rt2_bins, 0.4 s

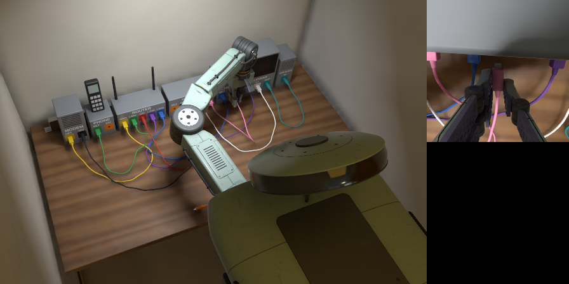R 800 -203 870, 3 1 -100, 5 -100 -1, 13. Base. Camera -213 396 2123, 54 -28 -79, -39 -92 6

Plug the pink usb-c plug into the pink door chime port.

0 135 120 118 128 129 117 255 128 128 128
